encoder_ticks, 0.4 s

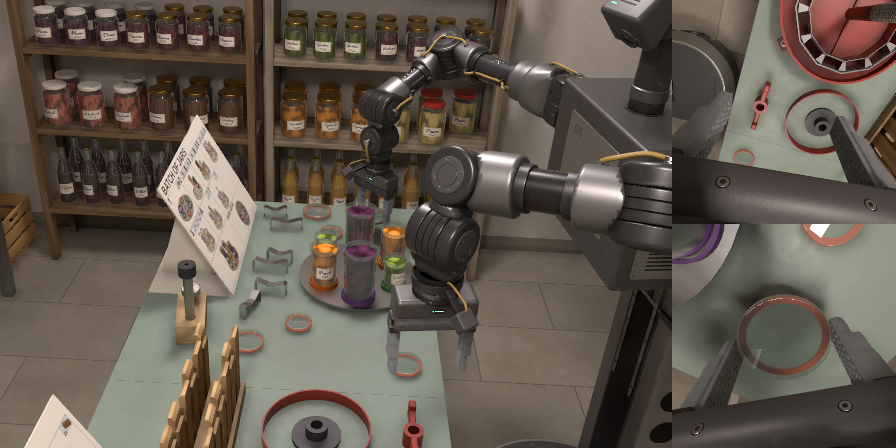R joints 95 64 -119 104 -66 -4 -89, 439 -471 61, 0 0 -100, 61 -79 0, 77. L joints 131 46 -128 103 -77 25 50, 503 388 299, 0 0 -100, 100 -1 0, 87. Torso joints 736. Base. Camera 741 1193 993, -11 -86 -50, -99 10 4
3133,2777,694,3235,1300,2007,1037,77,3534,2566,594,3219,1166,2335,2619,87,736,0,0,2048

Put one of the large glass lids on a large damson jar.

3318,2715,680,3309,1190,2120,1164,67,3537,2565,593,3217,1164,2337,2617,87,734,0,0,2048
